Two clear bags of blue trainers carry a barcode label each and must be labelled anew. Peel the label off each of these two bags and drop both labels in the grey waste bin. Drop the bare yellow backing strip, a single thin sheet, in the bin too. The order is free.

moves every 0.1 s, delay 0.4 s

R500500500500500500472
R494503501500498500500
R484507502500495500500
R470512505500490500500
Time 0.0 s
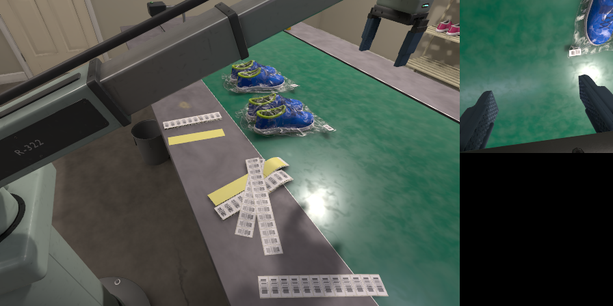C542 R592558398500600500460500592094e570509390

R459517507500486500500
R449520509500483500500
R448521508500482500500
R445522508500481500500
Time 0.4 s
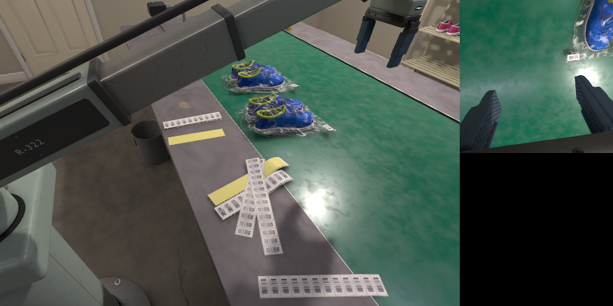C542 R588560398500600500456500590082e567510390

R447522508500481500500
R447521508500482500500
R447521509500482501500
R445522509500481501500
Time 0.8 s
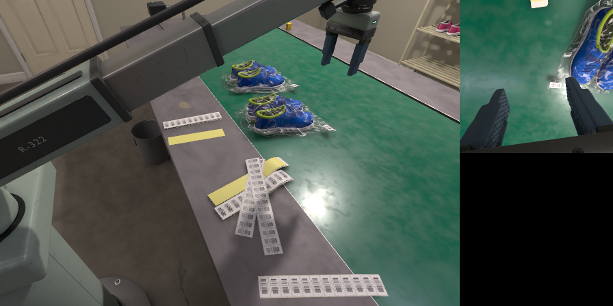C542 R570567401500600500438500578066e548518393

R447522509500482500500
R447521509500482500500
R447521509500482500500
R448522508500482501500
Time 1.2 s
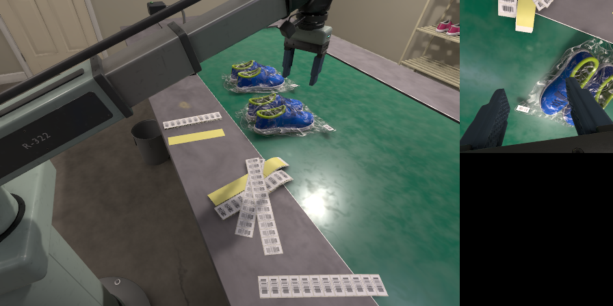C542 R548576405500600500419500559066e526526395

R446522508500482501500
R447521509500482500500
R447521509500482500500
R446522509500481500500
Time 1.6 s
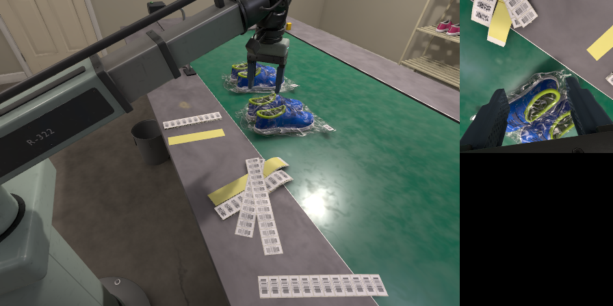C542 R523586409501600500406501533066e505535397

R447522508501482501500
R447521508501482501500
R450520508500483500500
R459516507500486500500
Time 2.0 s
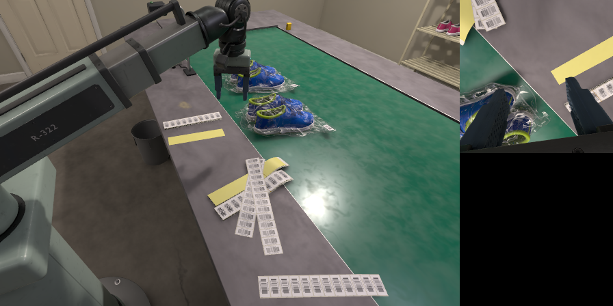C542 R501595413500600499400501507066e483544399

R471512505500490500500
R483507503500494501500
R491504501500497501500
hold
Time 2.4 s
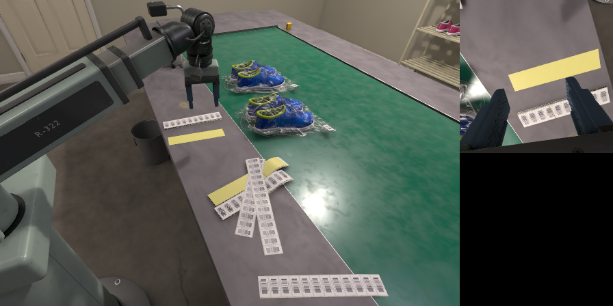C542 R479604416501600500402501482066e463552400

hold
R500511503
R499524506
R499537508500499500500
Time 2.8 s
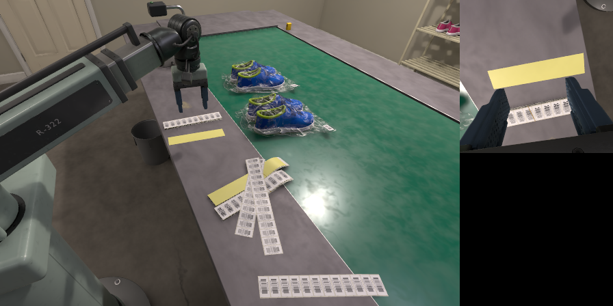C542 R473607417500600500403500474066e455555401

R499545509
R499547510
R499542509
R500531506
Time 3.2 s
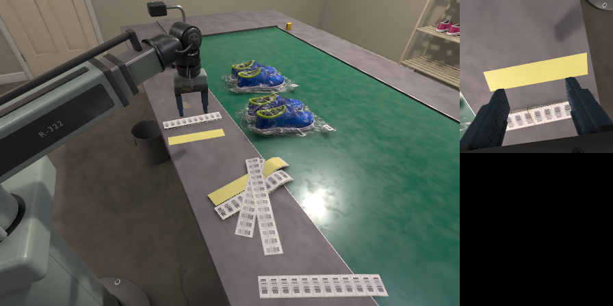C542 R473613419500600500403500474066e455559402

R500521503
R500513501
R499510501
R500510501
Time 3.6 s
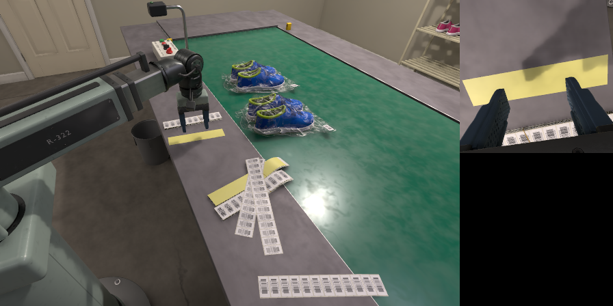C542 R473631422500600500404500473066e455574405

R500510500
R500507500
hold
R500502500500500500490
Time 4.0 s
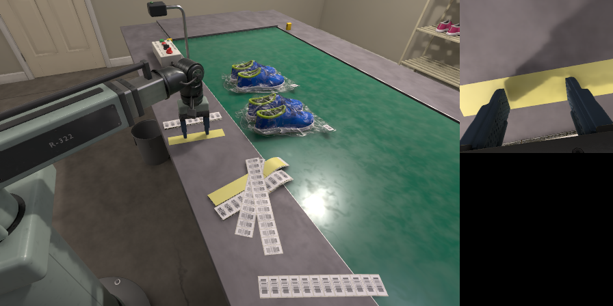C542 R472637423500600500404500473066e455580406

R500502500500500500490
R500502500500500500490
hold
R500502500500500500490
R500502500500500500490
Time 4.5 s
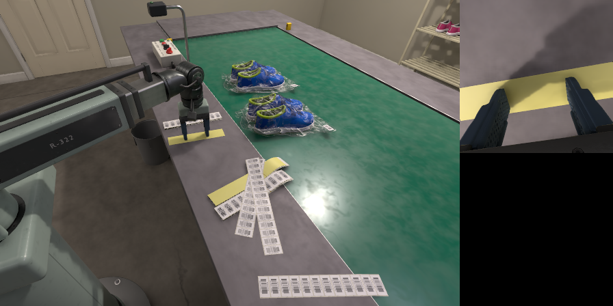C542 R473639423500600500404500473066e455582406

R500502500500500500490
R500502500500500500490
R500502500500500500490
R500502500500500500490
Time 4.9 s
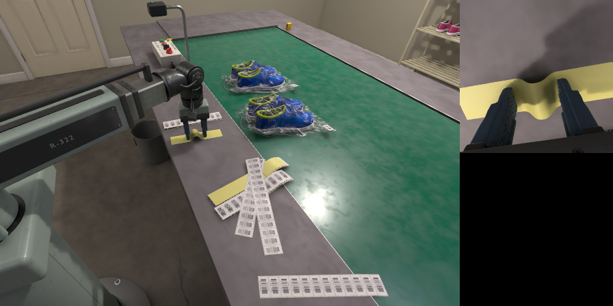C542 R473639423500600500404500473047e455582406

R500502500500500500490
R500502500500500500490
R500502500500500500490
R500502500500500500491
